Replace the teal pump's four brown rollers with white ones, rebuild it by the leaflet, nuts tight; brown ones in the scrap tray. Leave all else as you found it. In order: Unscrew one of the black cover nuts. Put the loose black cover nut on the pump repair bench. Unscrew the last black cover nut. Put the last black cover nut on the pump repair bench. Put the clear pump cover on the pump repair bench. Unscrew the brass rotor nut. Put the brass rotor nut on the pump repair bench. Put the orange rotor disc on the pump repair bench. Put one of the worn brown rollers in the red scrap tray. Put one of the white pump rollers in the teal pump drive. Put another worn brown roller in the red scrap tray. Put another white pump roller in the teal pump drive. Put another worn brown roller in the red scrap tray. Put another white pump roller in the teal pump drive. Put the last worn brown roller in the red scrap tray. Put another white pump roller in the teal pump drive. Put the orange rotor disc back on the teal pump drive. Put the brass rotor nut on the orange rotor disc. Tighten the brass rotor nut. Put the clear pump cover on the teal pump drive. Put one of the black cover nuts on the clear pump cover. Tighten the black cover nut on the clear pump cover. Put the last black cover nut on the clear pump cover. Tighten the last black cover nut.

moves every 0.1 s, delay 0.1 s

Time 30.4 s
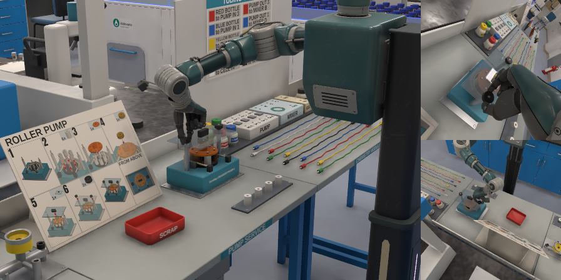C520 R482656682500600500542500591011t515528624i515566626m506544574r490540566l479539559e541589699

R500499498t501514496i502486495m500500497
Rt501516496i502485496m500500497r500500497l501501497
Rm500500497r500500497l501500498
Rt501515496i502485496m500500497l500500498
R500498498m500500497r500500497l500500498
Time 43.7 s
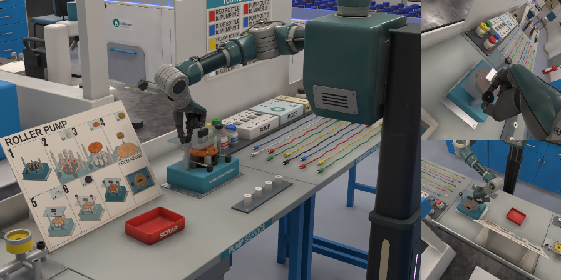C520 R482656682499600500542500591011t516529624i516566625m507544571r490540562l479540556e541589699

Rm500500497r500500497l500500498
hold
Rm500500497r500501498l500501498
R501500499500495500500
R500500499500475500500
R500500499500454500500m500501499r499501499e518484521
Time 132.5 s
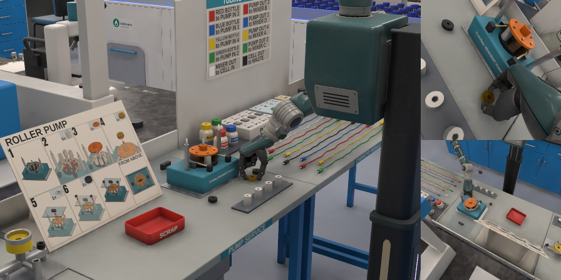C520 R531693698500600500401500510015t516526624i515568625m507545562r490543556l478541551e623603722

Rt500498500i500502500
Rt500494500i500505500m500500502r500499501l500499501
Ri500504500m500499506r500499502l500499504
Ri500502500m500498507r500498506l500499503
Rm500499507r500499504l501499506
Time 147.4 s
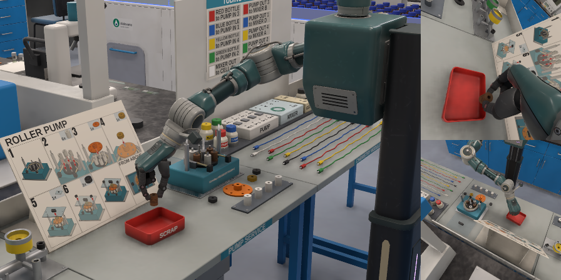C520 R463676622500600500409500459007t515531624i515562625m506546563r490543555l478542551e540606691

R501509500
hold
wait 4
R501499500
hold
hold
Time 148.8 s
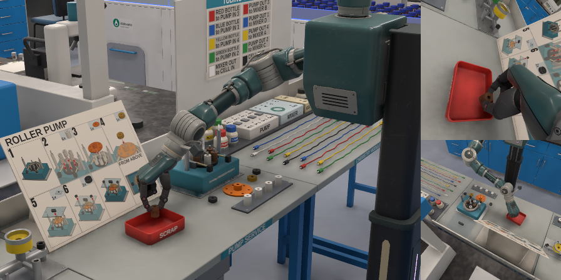C520 R464683621500600500409500459007t515531624i515562625m506546563r490543555l478542551e541610690

R501517499
R501512498
hold
R501502499
hold
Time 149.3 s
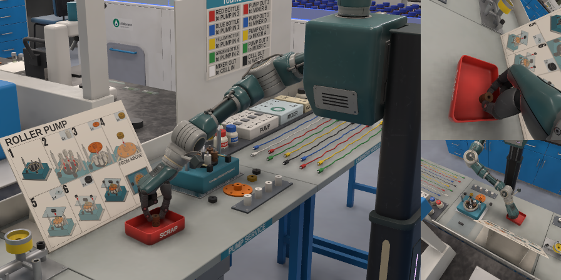C520 R464688622500600500409500459007t516531624i515562625m506545563r490543555l478542551e542613688

hold
R500500499
hold
hold
hold
R501500499
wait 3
Rt501513496i502487496
R500500499t501506498i501494498
Rt500499500i500501500
hold
Rt500499500i500502500
Rt500498500
Rt500497500i499503500
Rt500496500i499504500
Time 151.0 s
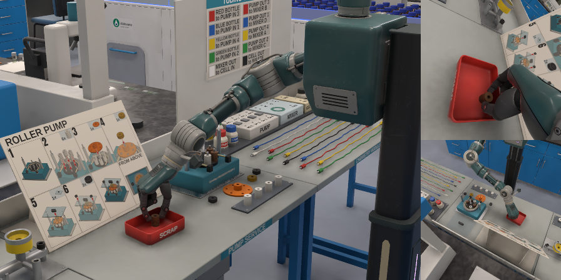C520 R464688622500600500409500459011t516528624i515564625m506545563r490543555l478542551e541613688

Rt500498500i500503500m500498503r500498504l500499503
Rm500499504r500499503
Rm500499507r500498507l501498506
R501495499m500500504r500499504l501499503
R502489499
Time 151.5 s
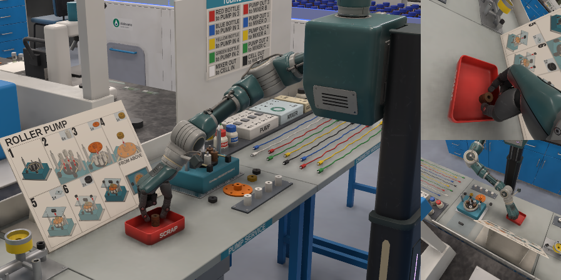C520 R464688622500600500409500459015t516526624i515568626m507544568r490541561l478540555e541613688

R504485500m500500502r500500502l500500502
R506486502r500500502
R513489506m500500502r500500502
R523493510m500500502r500500502l501500502
R536496516m500500502r500500502
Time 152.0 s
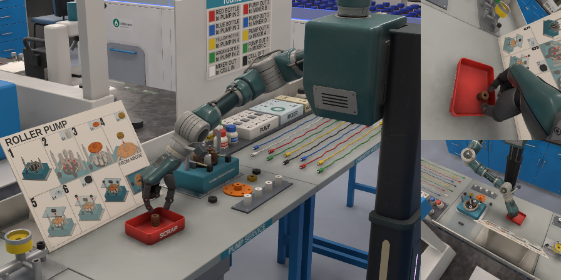C520 R467682623500600500409500459015t516526624i515568626m507544571r490541564l478539558e543611692

R545497521m500500502e531498532
R551497524m500500502e537496535
R553497525
R555498525
R555499525
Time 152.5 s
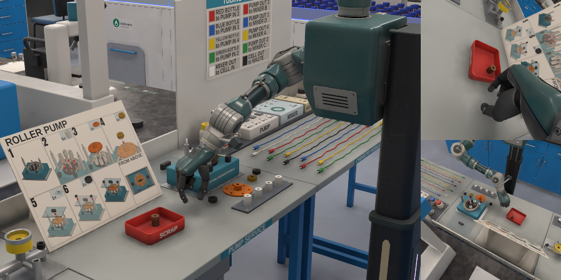C520 R491680635499600500409499459015t516526624i515568626m507543574r490541566l479539559e559610708

R554500525
R554501525e552490523
R550501523
R544502520
R534504515
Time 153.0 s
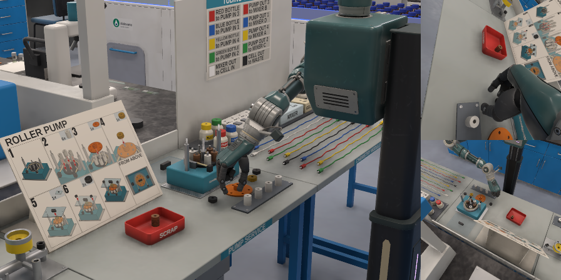C520 R517680648499600500409499459015t516526624i515568626m507543574r490541566l479539559e586607720

R524505511
R513504505500500499500
R506502501
hold
R500500499
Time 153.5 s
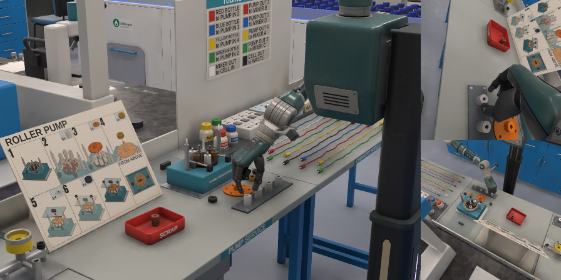C520 R525682653500600500409500459015t516526624i515568626m507543574r490541566l479539559e598606723

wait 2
R500501499
R500505499
R500510499
R500513499
R500513500
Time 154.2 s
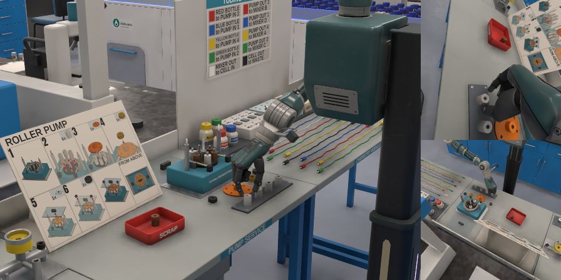C520 R525685653500600500409500459015t516526624i515568626m507543574r490541566l479539559e597607722

R500508499
hold
hold
Rt500503500i500497500
Rt499505500i500495500
Ri500495500
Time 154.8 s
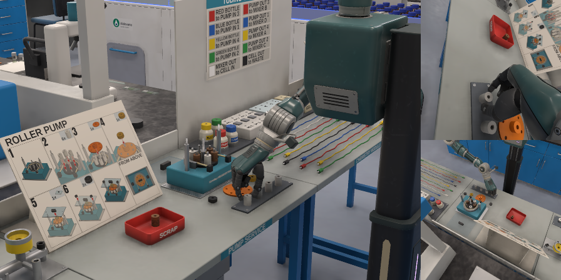C520 R525688653500600500409500459014t516526624i515568626m507543574r490541566l479539559e597609722

Rt499504500i500494500
Rt500500499i500498500
Rt501505498i501494498
Rt502511497i502490496m500500497r500500497l500500497
Rt501514496i502487495
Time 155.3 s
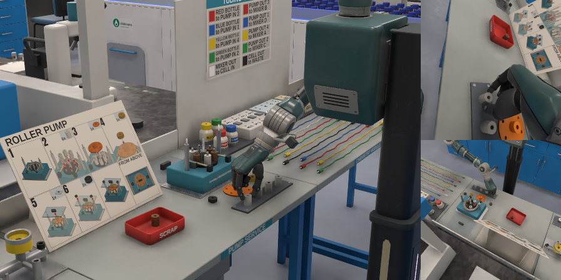C520 R525688653500600500409500459008t515530624i515562625m507544574r490541566l479539559e597608722

Ri502488496m500500497r500500497l501500497
Rm500500497r500500497l501501498
Rt501508498i501492498m500500497l501501498
Rt501505499i500496499m500500497r500500497l500500498
Ri500495499m500500497l500500498
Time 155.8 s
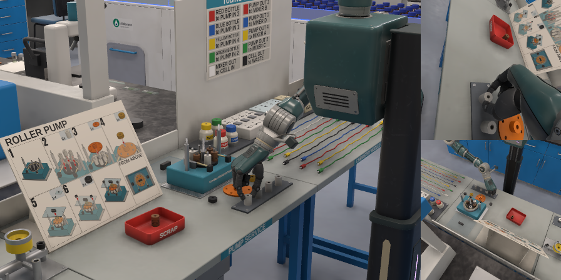C520 R525688653500600500409500459007t515531624i516562625m507544569r490541561l479540555e598608722

Rt501505499m500500497r500501498
R500495499l500501499
R500486499
R498476501
R496472505e499478508
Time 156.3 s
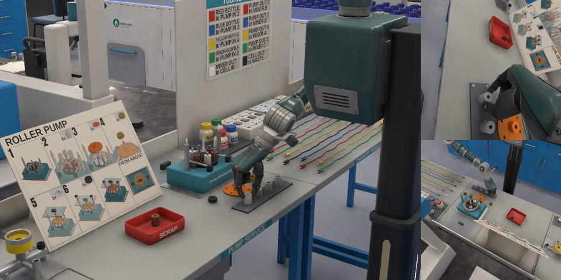C520 R525685653500600500409500459008t515530624i515562625m507544566r490542559l479541553e598607722

R489469515
R482468527
R475467537i501494498
R471469543
R470470545e495460505
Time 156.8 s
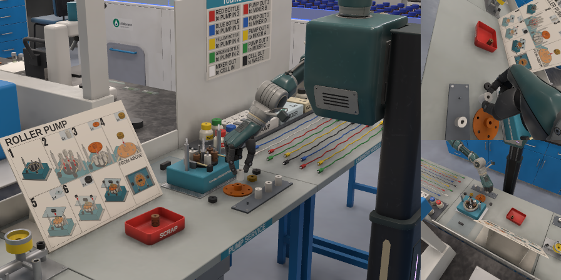C520 R519670663500600501409500458008t515530624i515562625m507544566r490542559l478541553e597593727

R469471546
R469473547
R468476547499501500500
R469481547t500506499
R470486545t500508498i501493498m500501499r500501499l500500499
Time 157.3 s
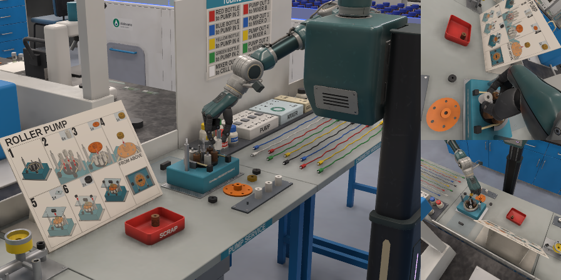C520 R503657687500600500409500459008t515530624i515562625m507544566r490542559l478541553e594577728

R475496538t500509498i501492498m500501498r500501498
R480507529t501511497i501491497l500501499
R488516518501500500500t502512497i502489497l500501499
R494519509t502513496i502488496m500500499r500501499e491510498
R498516503
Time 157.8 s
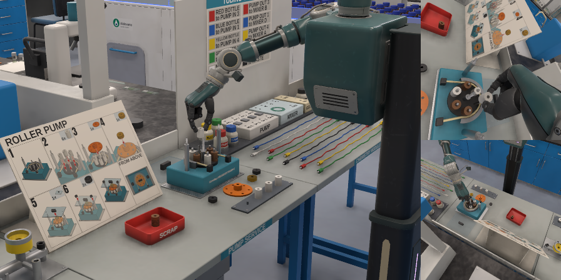C520 R491656705500600499409500459007t515531624i515562625m507545564r490543557l478542552e589580727

Rt501508498i501492498
R501502498t500504499i500495499
R501499498i501495499m499500501r500499501l501499501
Rm499500502
hold
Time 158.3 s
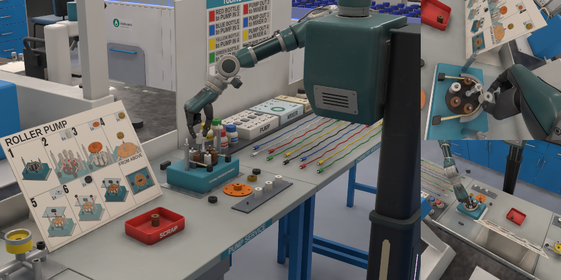C520 R490661706500600500409500459008t515531624i515563625m507545563r490543557l478542551e587582727

hold
R500499497
hold
R500499497
hold
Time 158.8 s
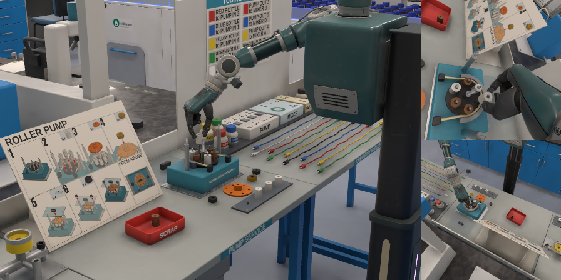C520 R490660706500600500409500459008t515531624i516563625m506545565r490542557l479541552e587582727

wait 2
R500500499
R499501500
R499502500
R500504500
R500505499
R500505499
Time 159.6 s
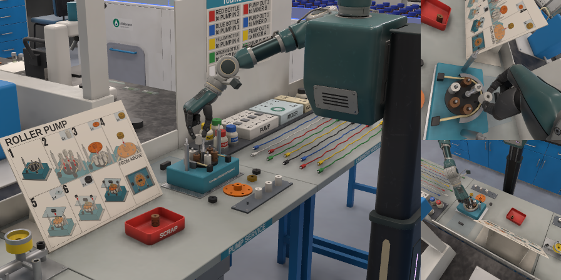C520 R490661706500600500409500459008t515531624i516563625m506545565r490542557l479541552e587583727

R500505498
R501505498
R501505498
R501505499
R500505499
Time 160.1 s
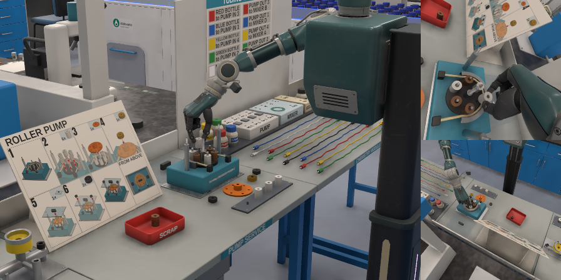C520 R490665706500600500409500459008t515531624i516563625m506545565r490542557l479541552e586585726

R500505498
R500505498
R501505498
R501505499
R500505499
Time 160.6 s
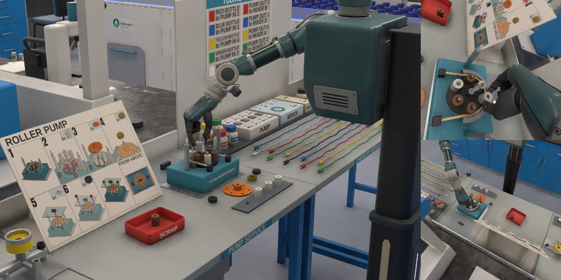C520 R490667706500600500409500459008t515531624i516563625m506545565r490542557l479541552e586586726

R500505498
R500505498
R501505498
R500505498
R500505498
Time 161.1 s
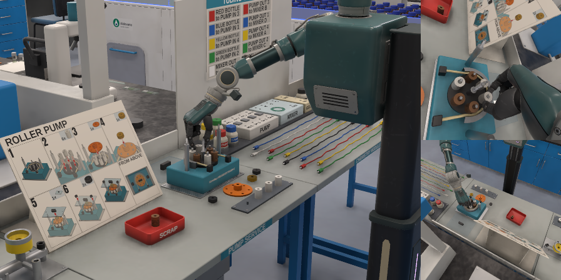C520 R490670706500600500409500459008t515531624i516563625m506545565r490542557l479541552e585588726

R500505499
R501504499
hold
hold
Rt501504499i500495499
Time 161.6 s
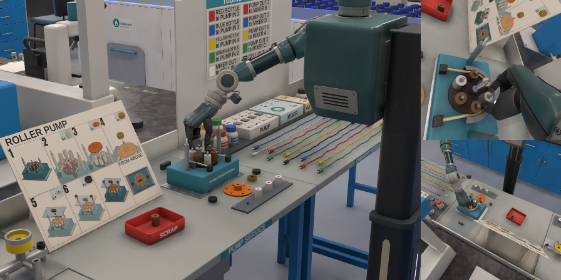C520 R490672706500600500409500459008t515531624i515563626m506545565r490542557l479541552e585589725

Rt500501500i500498500
Rt500499500i500501500
Rt500498500i500501500
Rt500498500i500502500
Rt500497500i500502500
R500499498t500497500i500504500m500500501r500500501l500500501
Rt500497500m500498504r500498503l500499504
Rm500499503r500497504l500499503
